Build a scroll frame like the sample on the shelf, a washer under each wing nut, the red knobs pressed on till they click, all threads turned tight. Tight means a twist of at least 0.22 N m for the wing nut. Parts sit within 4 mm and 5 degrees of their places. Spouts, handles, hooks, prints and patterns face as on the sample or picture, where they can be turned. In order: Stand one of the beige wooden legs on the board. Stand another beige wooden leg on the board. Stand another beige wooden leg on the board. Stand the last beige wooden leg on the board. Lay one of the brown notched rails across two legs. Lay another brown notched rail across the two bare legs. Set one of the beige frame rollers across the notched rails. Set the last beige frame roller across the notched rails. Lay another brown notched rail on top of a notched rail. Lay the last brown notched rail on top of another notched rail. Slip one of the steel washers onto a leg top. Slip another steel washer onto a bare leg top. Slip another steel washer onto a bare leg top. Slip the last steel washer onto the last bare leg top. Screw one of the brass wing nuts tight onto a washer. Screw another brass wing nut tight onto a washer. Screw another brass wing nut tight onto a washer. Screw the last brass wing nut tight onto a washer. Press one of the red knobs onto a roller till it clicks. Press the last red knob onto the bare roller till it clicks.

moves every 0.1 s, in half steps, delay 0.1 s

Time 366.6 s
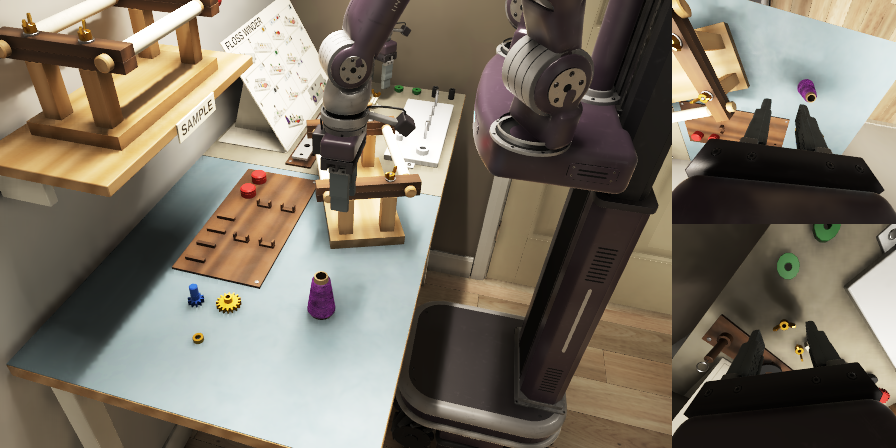C539 R530661622500600501565501424059e559552586 L501624422501600500474500403036e542511432

R498498498500486500500
R500500498500484500500
R500504498
R502508498
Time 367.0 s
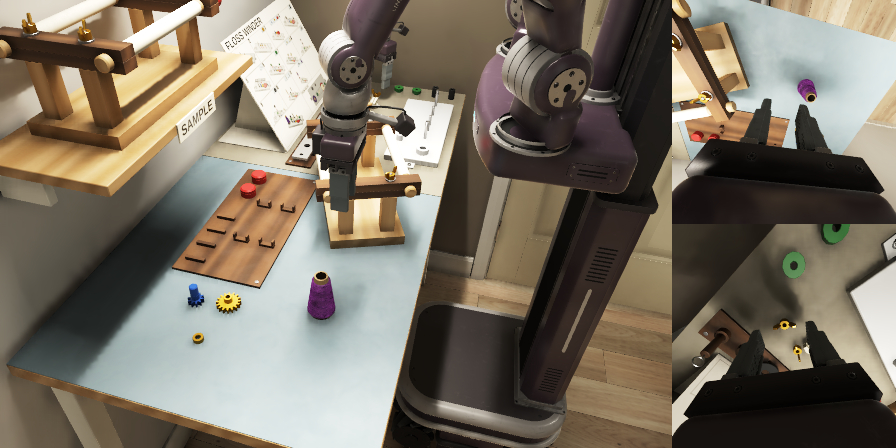C539 R529662622500600501571501430059e559553585 L501624422501600500474500403036e542511432

R502508498
R502508500
R502508500
R502508500
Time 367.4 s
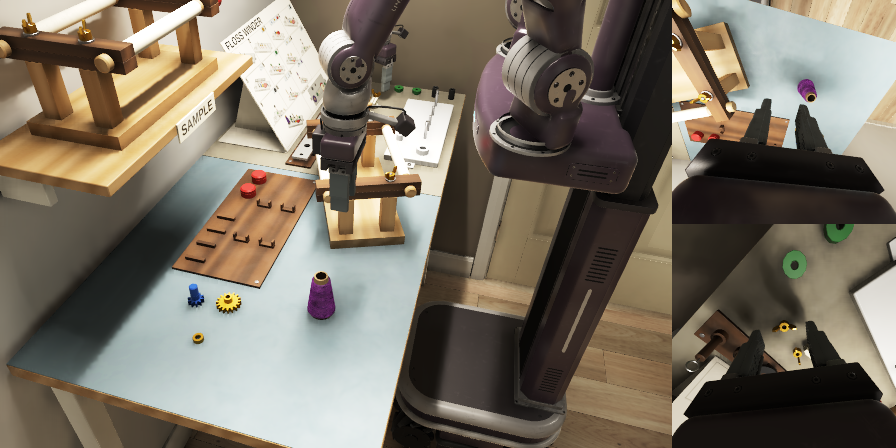C539 R529664622500600501571501430059e559554586 L501624422501600500474500403036e542511432

R502510498
R500508498
R500508498
R502508500
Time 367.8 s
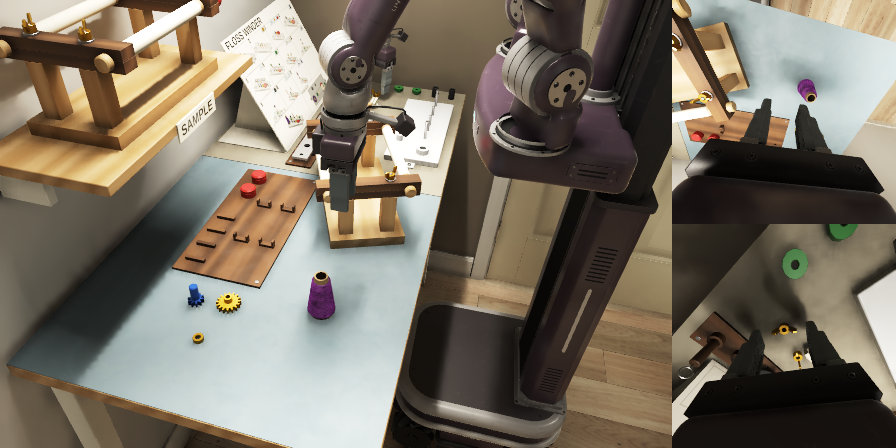C539 R529666622500600501571501430059e558556586 L501624422501600500474500403036e542511432

R502510500
R502508500
R502508498
R502508498502498502500
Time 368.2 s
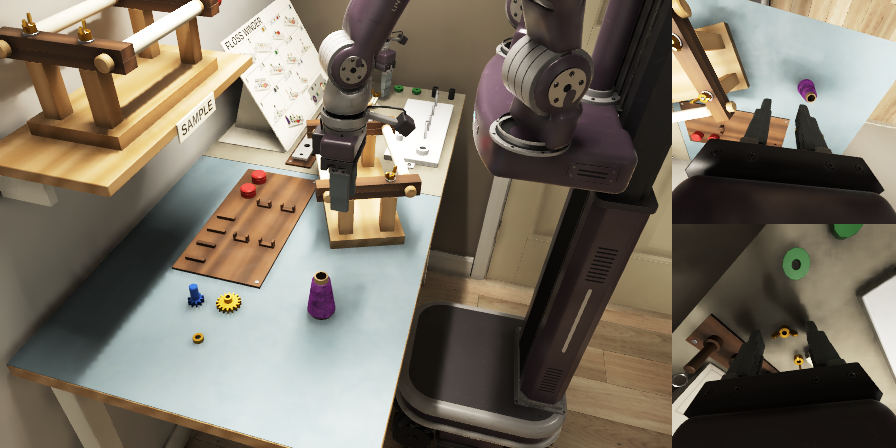C539 R529668622500600501571501430059e558558587 L501624422501600500474500403036e542511432

R500510500
R500506500500500500500
hold
hold
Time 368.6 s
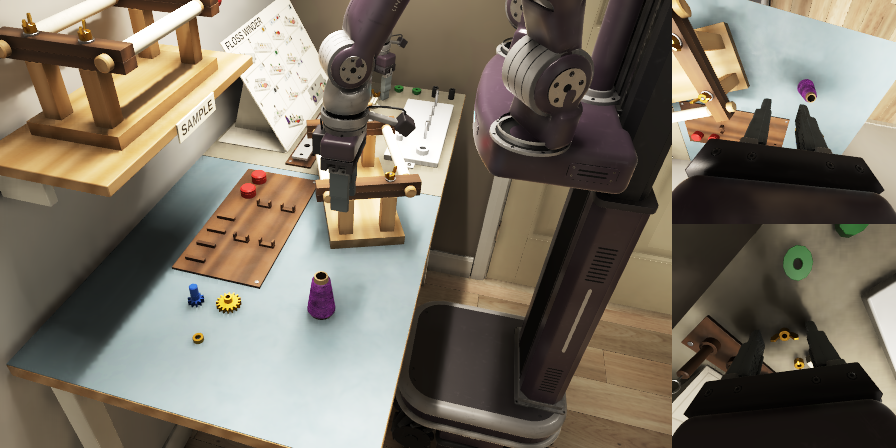C539 R529670622500600501572501430059e558559587 L501624422501600500474500403036e542511432

hold
R504498497
R504498497500500500460
R502498500500500500460
R500498500500500500460
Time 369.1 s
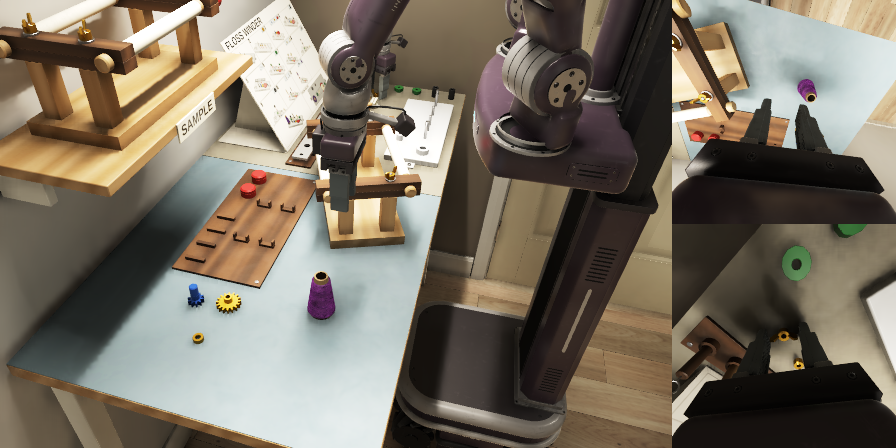C539 R530670622500600501572501430035e558559587 L501624422501600500474500403036e542511432

R502498500500500500490
R502498498500500500490
R502498498500500500490
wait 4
R501474496500496500500
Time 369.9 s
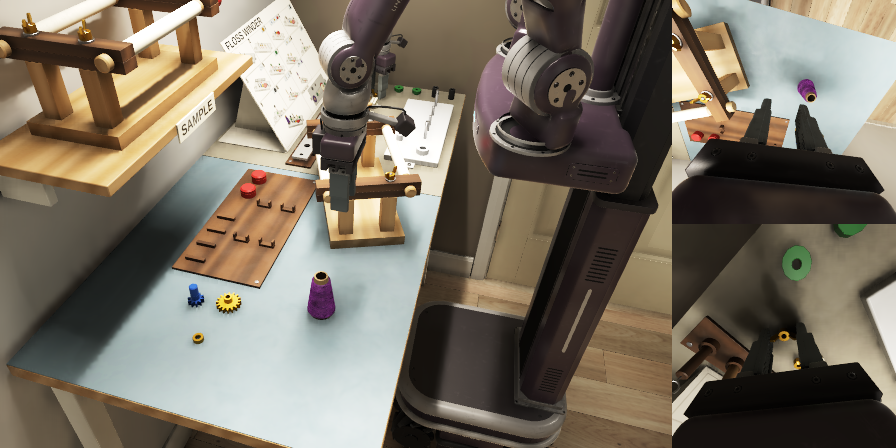C539 R529670622500600501572501430035e558559587 L501624422501600500474500403036e542511432

R500452486500492500500
R494448456495476497500
R485456425493458493500
R481460408491450493500
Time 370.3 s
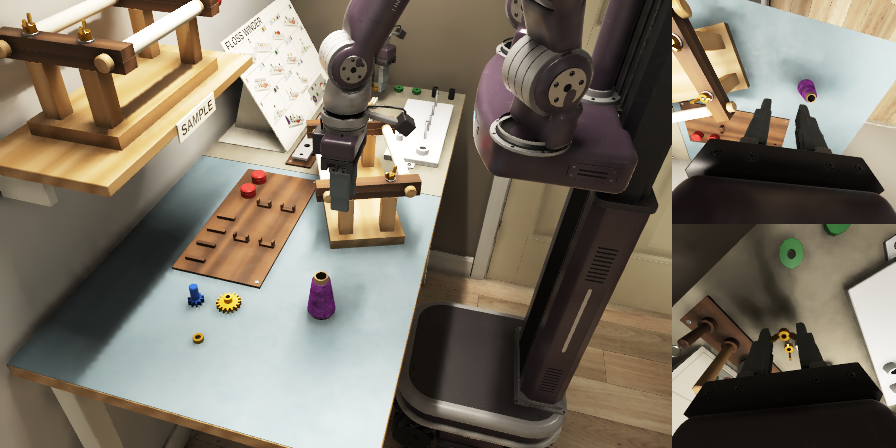C539 R528662616501600500580499440035e558553584 L501624422501600500474500403036e542511432

R480460404491452493500
R480460402491454495500
R478460404493452497500
R478460404493452497500
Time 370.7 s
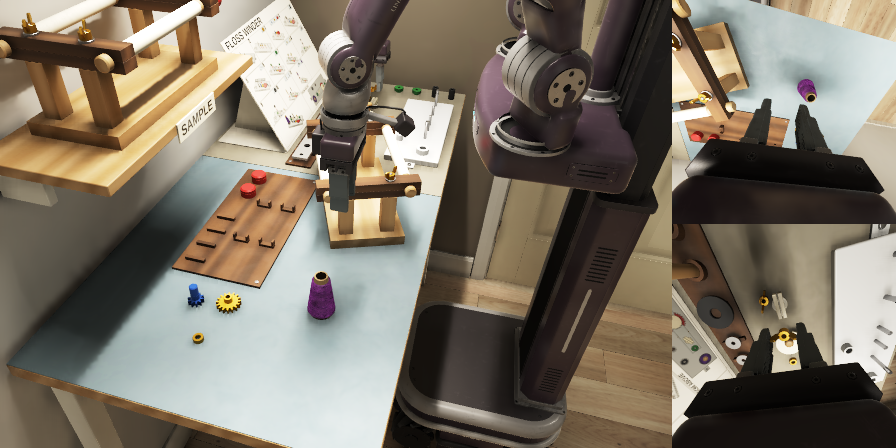C539 R524654596506600496595493471035e554544573 L501624422501600500474500403036e542511432

R479460406494454499500
R477460406496452501500
R475460407496452501500
R475462407496452501500
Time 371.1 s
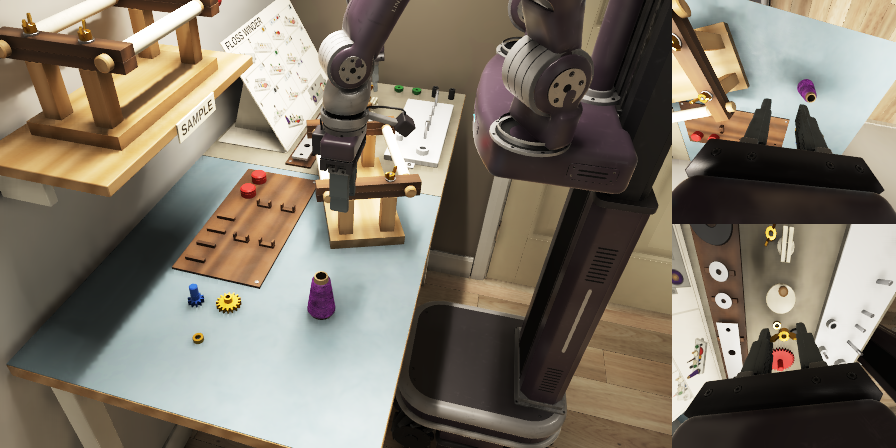C539 R519646577508600497600492505035e552536560 L501624422501600500474500403036e542511432

R472464405496450503500
R472464405499450504500
R473466407499452504500
R470468405497450507500
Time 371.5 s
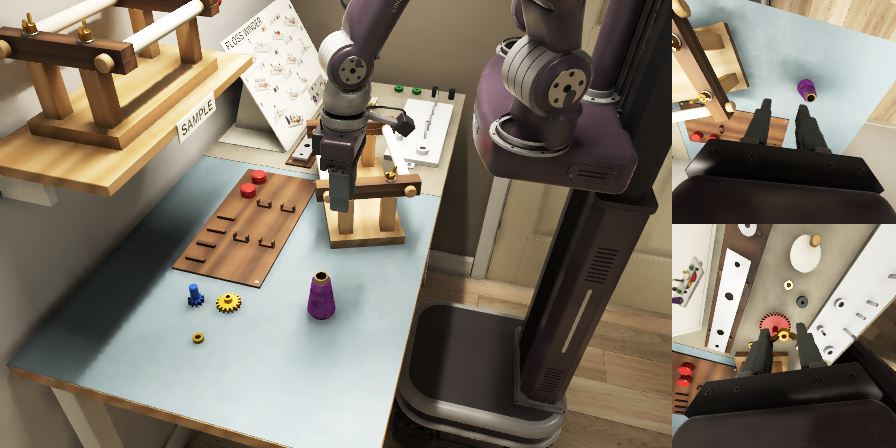C539 R513639557507600499592494539035e552530548 L501624422501600500474500403036e542511432

R468470405497450507500
R468472404497450507500
R468474404497450507500
R468478405497450508500
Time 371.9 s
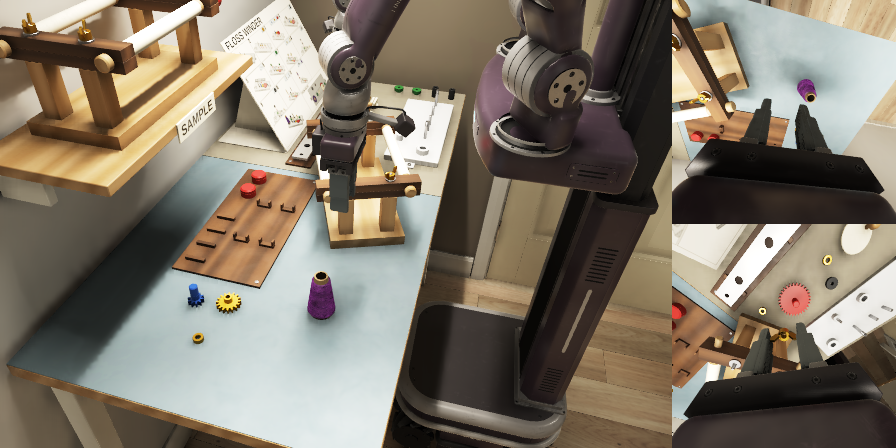C539 R506633537503600500572497569035e552526536 L501624422501600500474500403036e542511432

R471484411497452508500
R477488424499458506500
R482492444498466502500
R492496469498478502500
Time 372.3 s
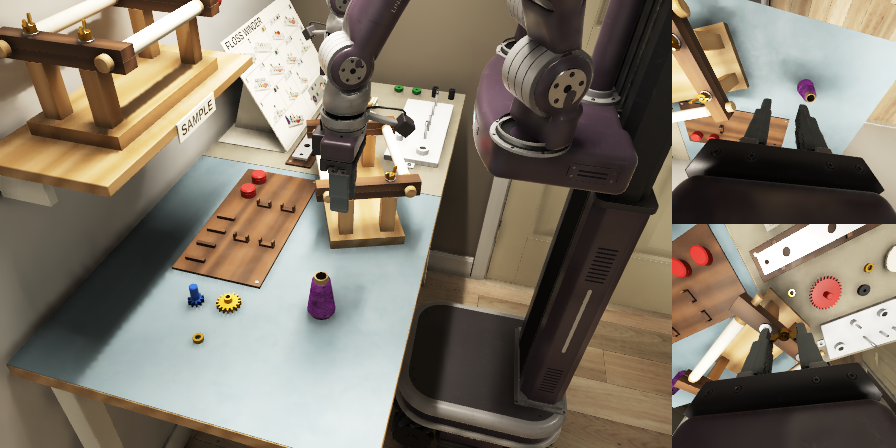C539 R500630520499600501546500589035e552526527 L501624422501600500474500403036e542511432

hold
hold
hold
hold
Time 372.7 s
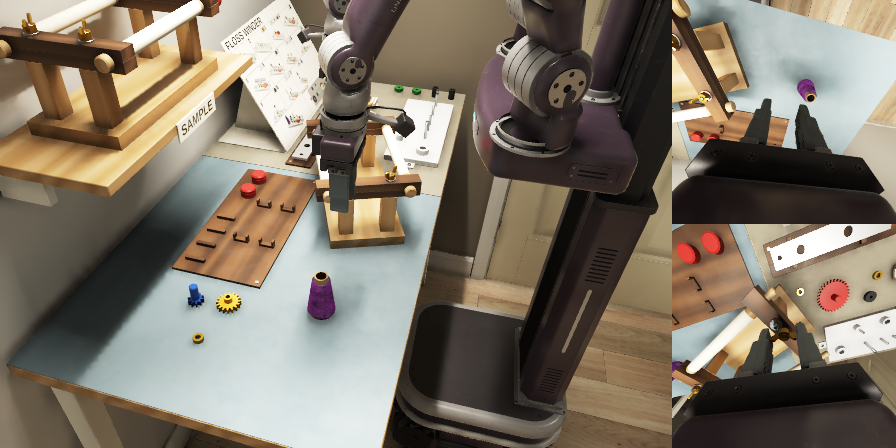C539 R499630518498600500540501591035e552527525 L501624422501600500474501403036e542511432

hold
R502500502
R503500504
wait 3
R500498498
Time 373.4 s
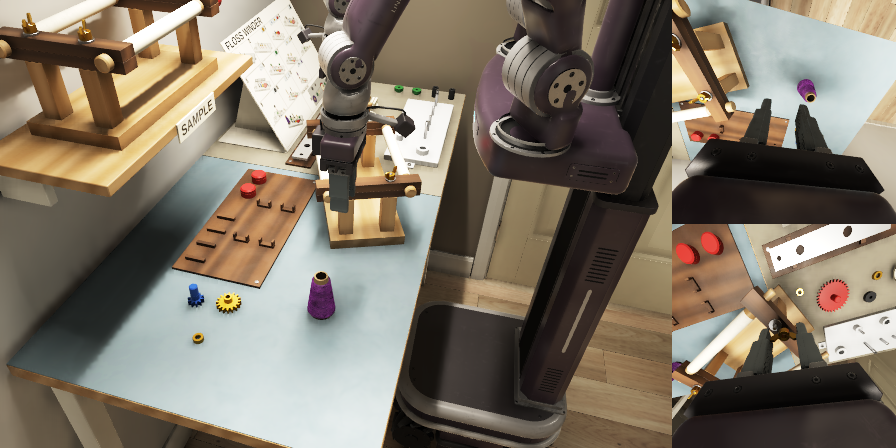C539 R499630518498600500540501591035e552527525 L501624422501600500474501403036e542511432

R497500496
R495502495
R495504495
R495502495
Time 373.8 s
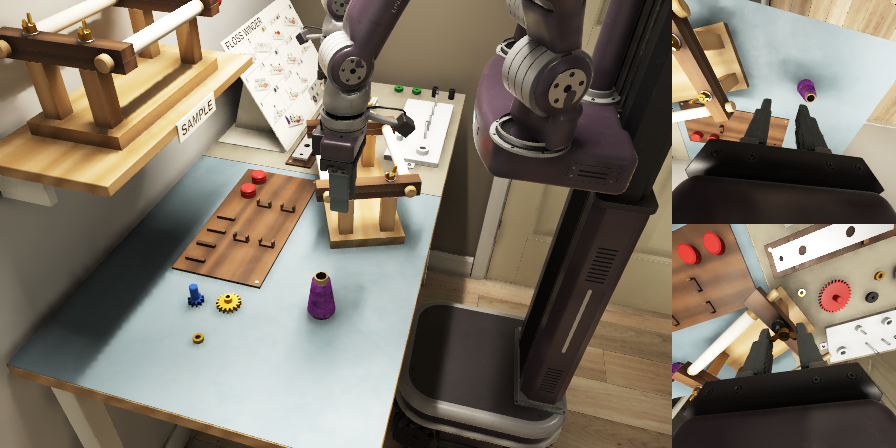C539 R498631517498600500540501591035e551527525 L501624422501600500474501403036e542511432

R495502493
R495502495
R500502498
R502502500
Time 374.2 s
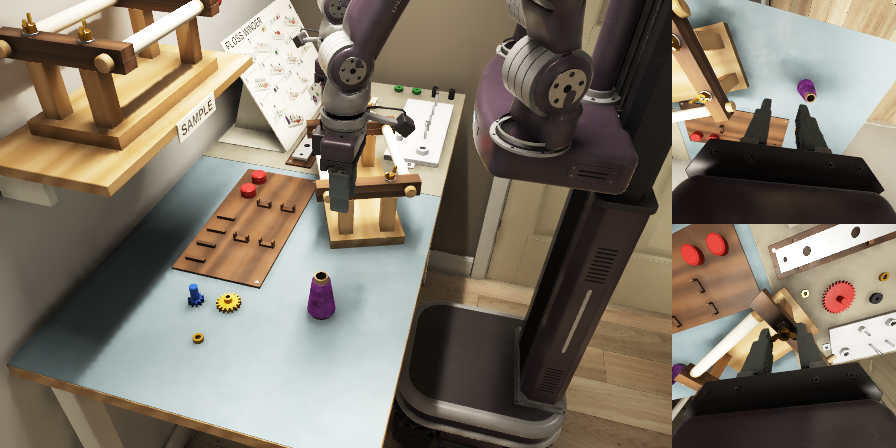C539 R497632515498600500540501591035e550529524 L501624422501600500474501403036e542511432

R502502502
R502502502
R502502502
R502504502
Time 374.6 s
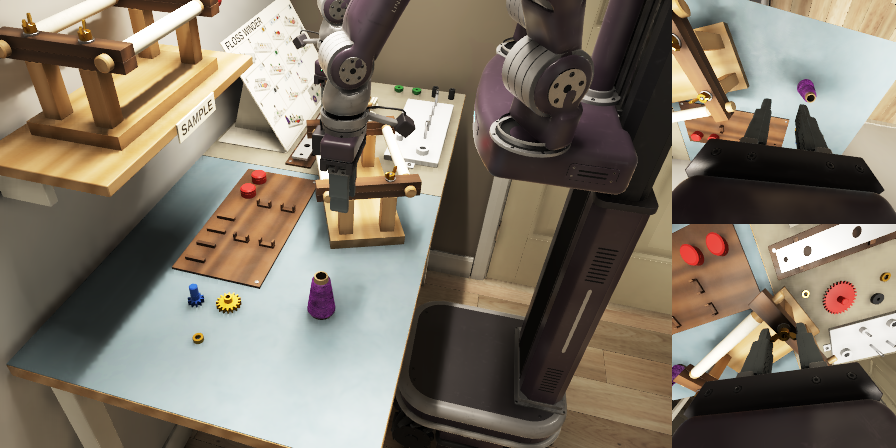C539 R497632515498600500540501591035e549529524 L501624422501600500474501403036e542511432

R502506502
R502506502
R502506502
R502506500
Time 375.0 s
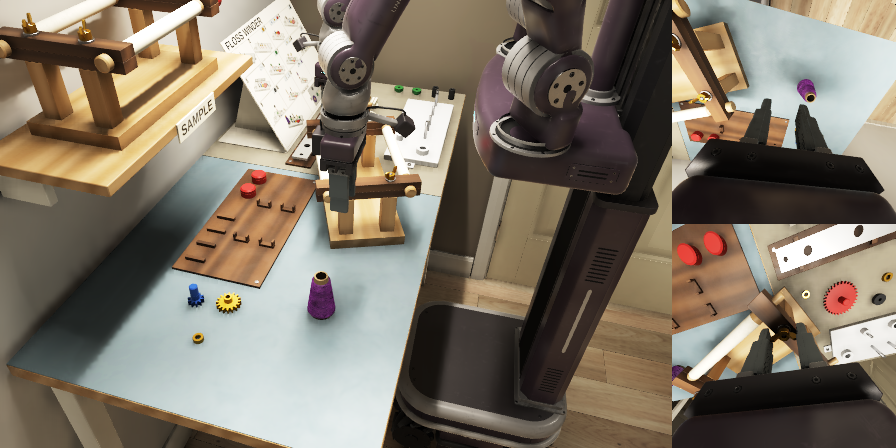C539 R497634515498600500540501591035e549530524 L501624422501600500474501403036e542511432

hold
R502504502
R502498502
hold
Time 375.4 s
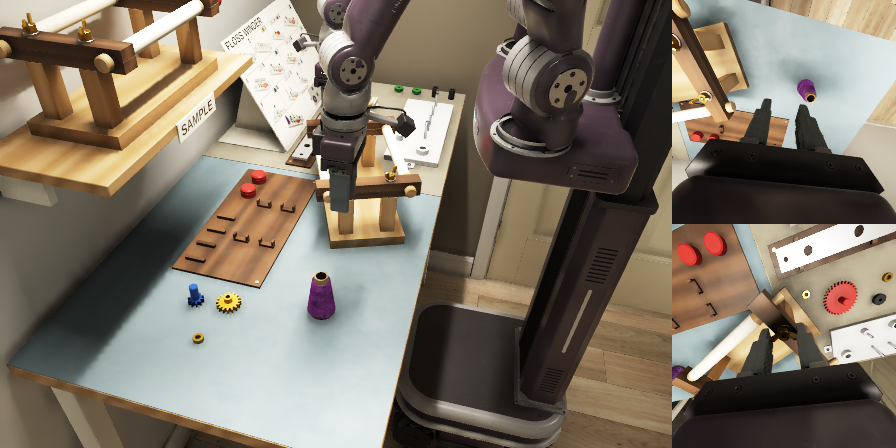C539 R497634515498600500540501591035e549530524 L501624422501600500474501403036e542511432

hold
hold
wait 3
R502500502
R502500502498524500500
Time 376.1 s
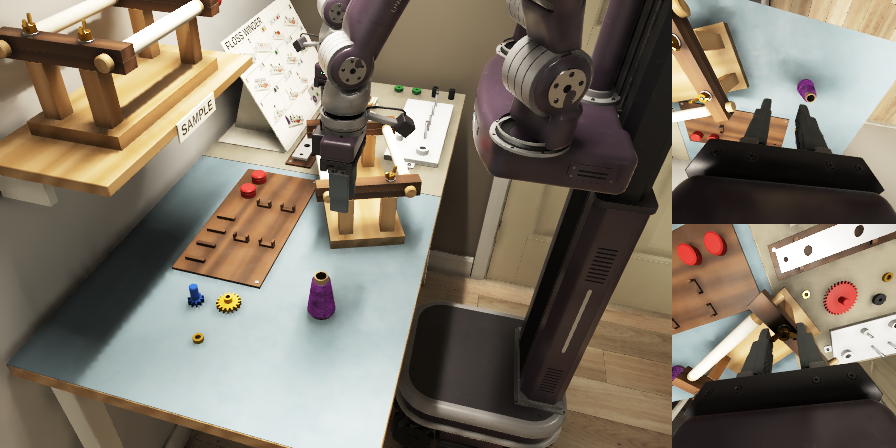C539 R497634515498600500540501591035e549530524 L501624422501600500474501403036e542511432

R502500502498570500500
R502500502498602500500
R502500500498612500500
R502500500498616500500
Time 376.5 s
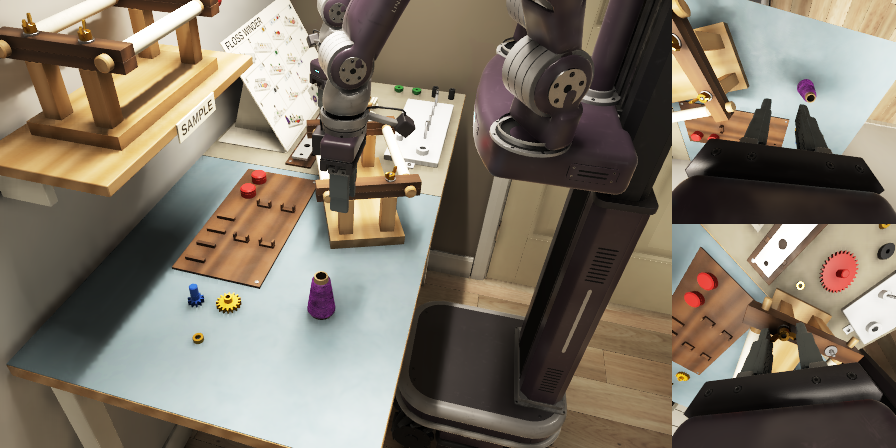C539 R497634516499600500581501559035e549530524 L501624422501600500474501403036e542511432

R502500500496614501500
R502500502496614503500
R502500502498616502500
R502500502498616500500
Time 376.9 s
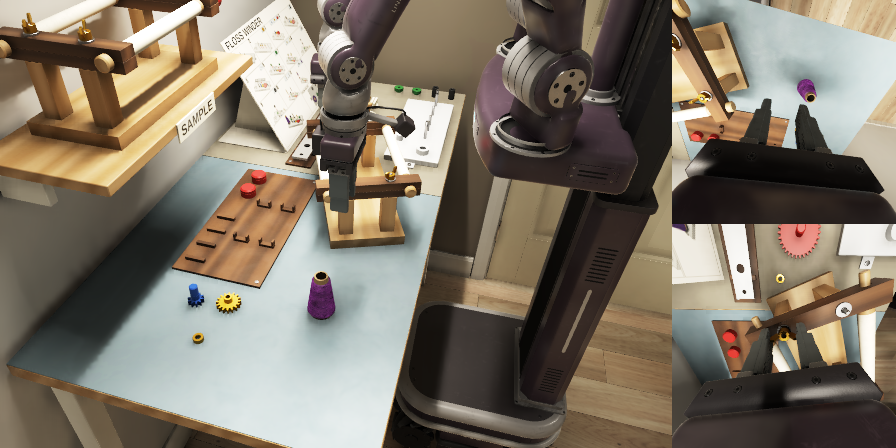C539 R497634515498600499598502480035e549530524 L501624422501600500474501403036e542511432

R502500500498616500500
R502500502498614500500
R502500502498614500500
R502500502498614500500
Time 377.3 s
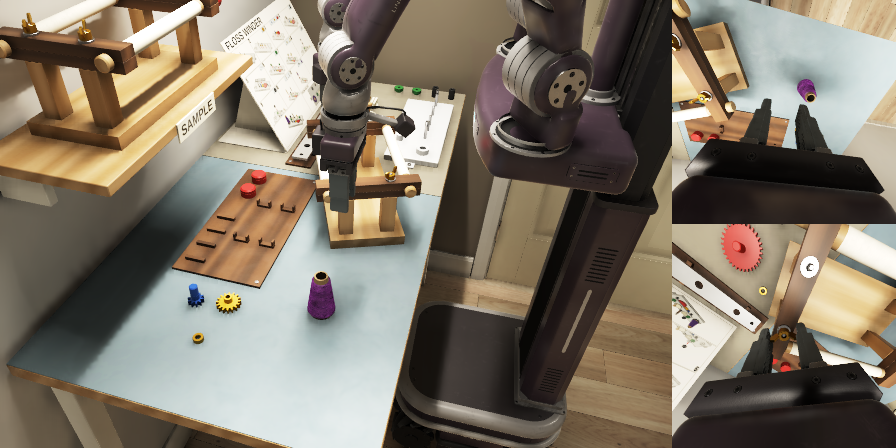C539 R497634515498600499550500414035e549530524 L501624422501600500474501403036e542511432

R502500500498614500500
R502500500498614500500
R502500502498616500500
R502500502498616500500
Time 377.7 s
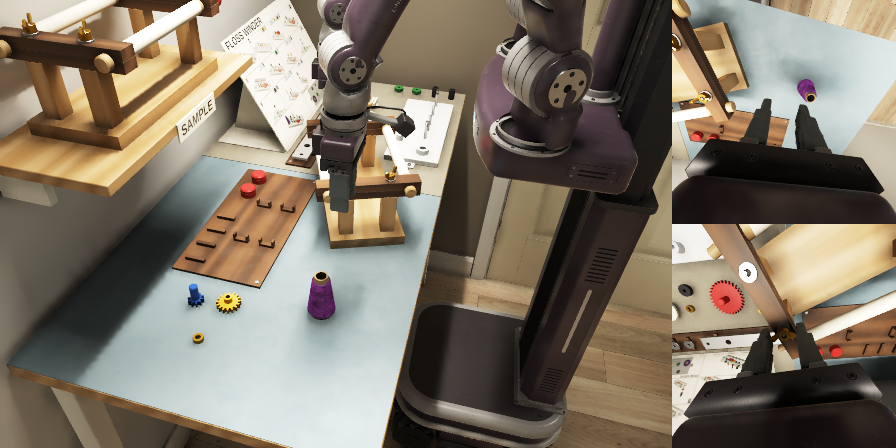C539 R497634515498600500471499404035e548530524 L501624422501600500474501403036e542511432

R502500500498616500500
R502500500498614500500
R502500500498614502500
R500498502498614502500
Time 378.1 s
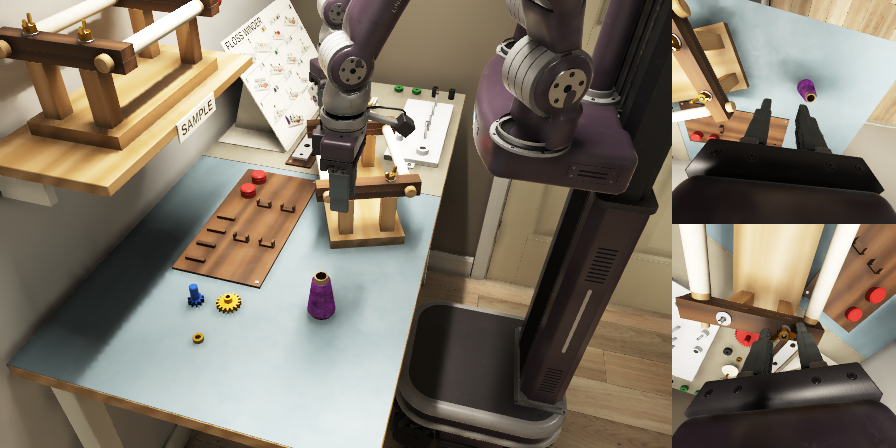C539 R497634515499600500409499458035e548530524 L501624422501600500474501403036e542511432

R500498502496614503500
R500498502496616503500
R500498500498616502500
R500498500498616500500
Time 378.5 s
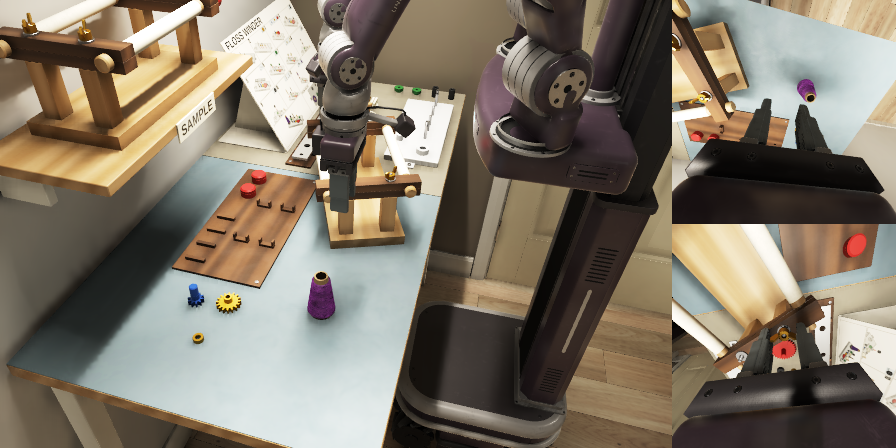C539 R497634515499600499408499539035e548530524 L501624422501600500474501403036e542511432

R500498502498614500500
R500498502500590502500
R502498502500546502500
R502498502500506502510
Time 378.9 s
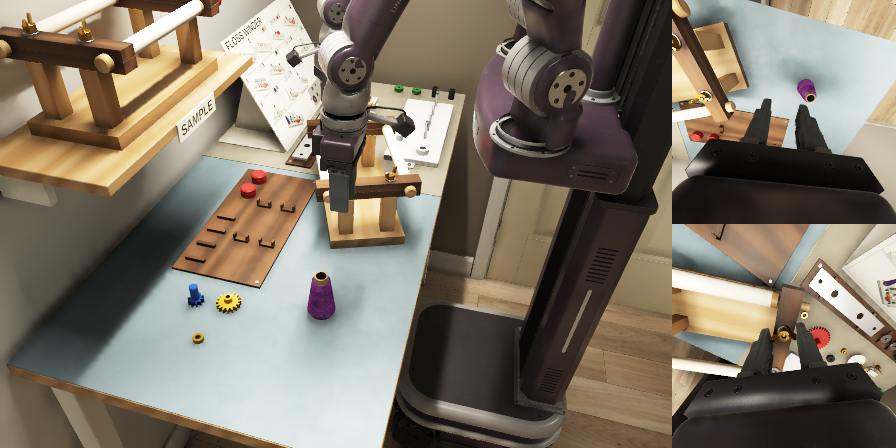C539 R497634515498600499455500589035e548530524 L501624422501600500474501403036e542511432

R502498502500484500500
R502498502502456500500
R502498502502422500500
R502498502502400502500
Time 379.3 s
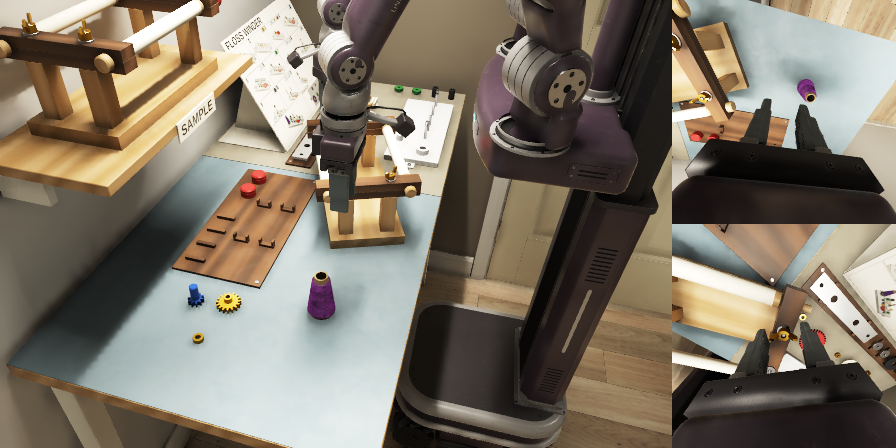C539 R497634515498600499438499578045e548530524 L501624422501600500474501403036e542511432

R502500502500392502500
R504500501500390500500
R502498502502390500500
R502498502502390500500
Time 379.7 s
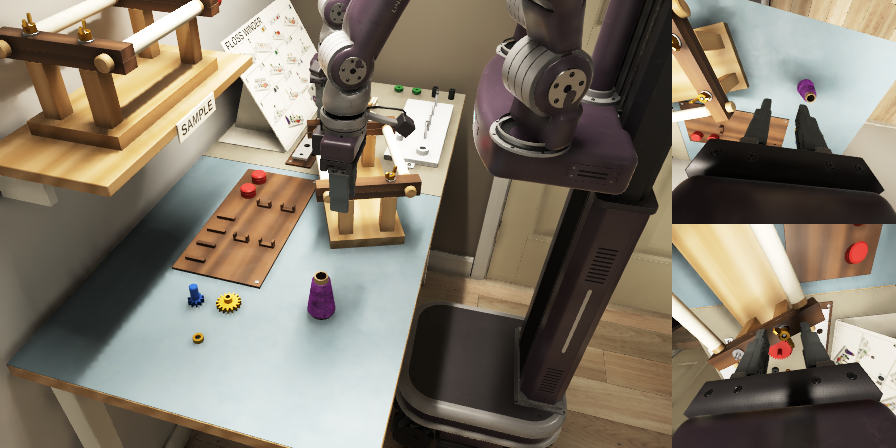C539 R497634516498600499401498512045e548530524 L501624422501600500474501403036e542511432

R502498500502390500500
R502498500500434500464
R502498502500512500500
R502498502498572500500
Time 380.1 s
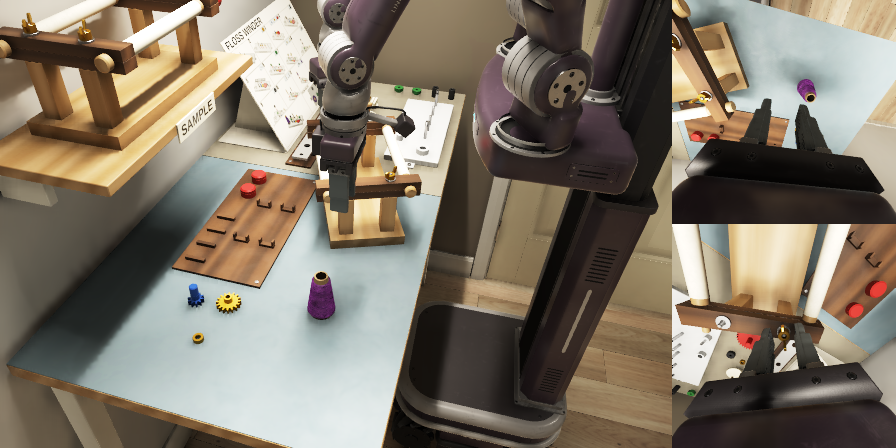C539 R497634515498600499410498456017e548530524 L501624422501600500474501403036e542511432

R502500502498592500500
R502498502498594500500
R502498502500594500500
R502498502498594500500
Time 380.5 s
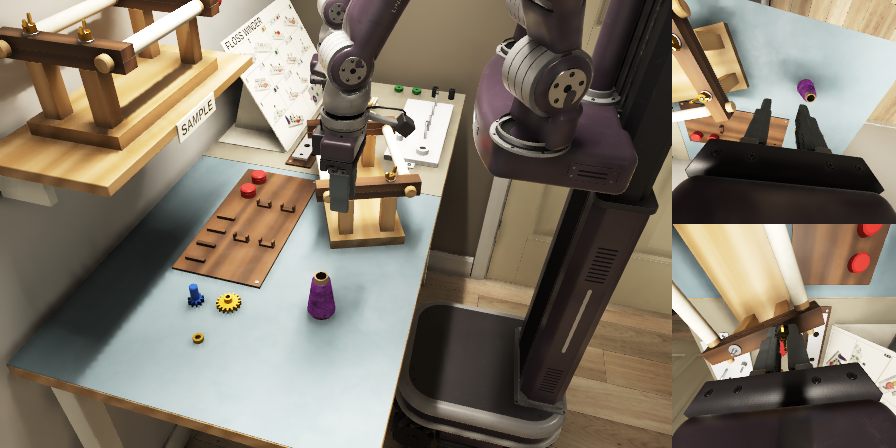C539 R497634515498600499402498519015e548530524 L501624422501600500474501403036e542511432

R502498502498594500500
R502498502498594500500
R502498502500594500500
R502498502500546500500
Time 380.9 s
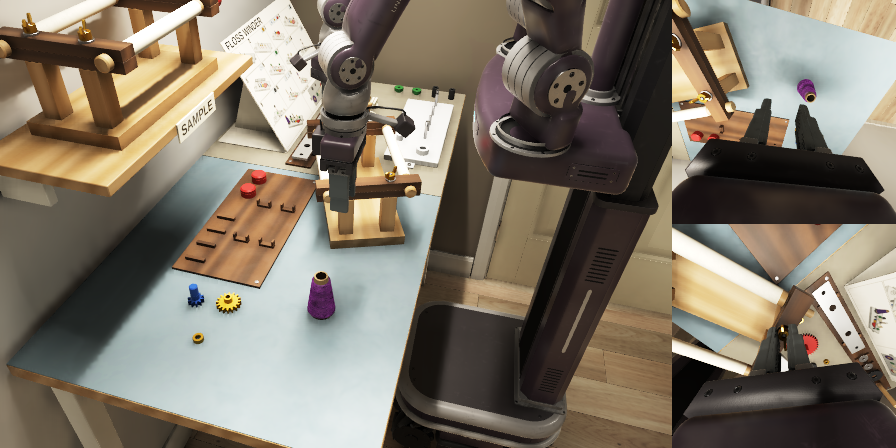C539 R497634516498600499436500577015e548529524 L501624422501600500474501403036e542511432

R502498502500468500500
R502498502500408502530
R504498501502388502500
R504498501502384500500
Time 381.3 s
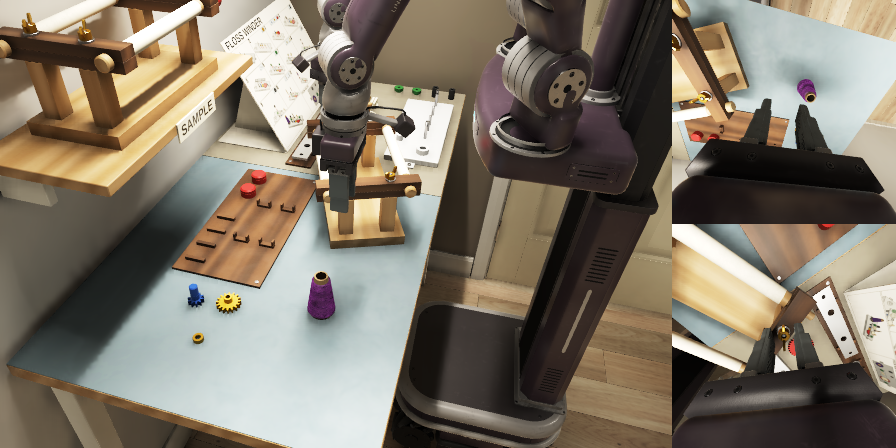C539 R497634516498600499417499556043e548529524 L501624422501600500474501403036e542511432

R502498500502386500500
R502500500502386500500
R502500502502386500500
R502498502502386500500
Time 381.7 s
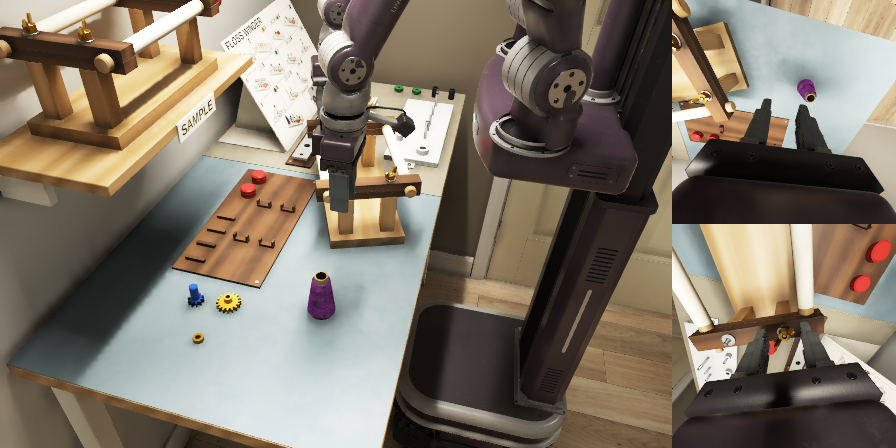C539 R497634515498600500403498476045e548529524 L501624422501600500474501403036e542511432

R502498502500386500500
R502498502500384500500
R502498502502384500500
R502498502502386502500
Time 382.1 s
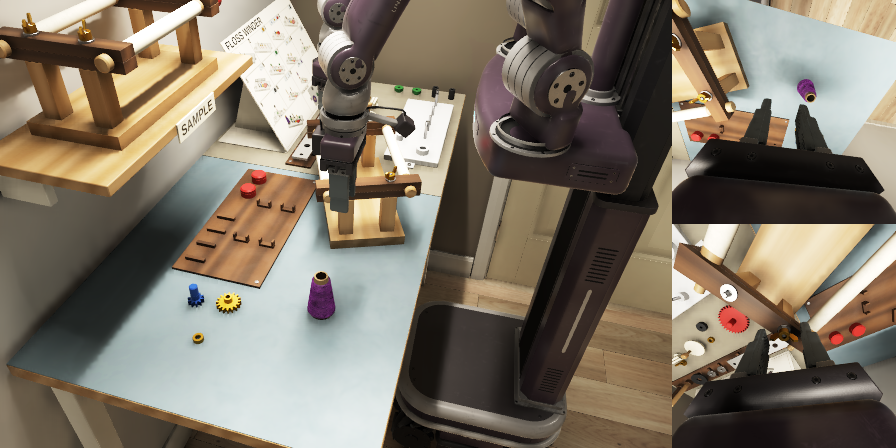C539 R497634516498600499452498412045e548529524 L501624422501600500474501403036e542511432

R502500500502386502500
R502500502502386500500
R502498502502386500500
R502498502500410500500
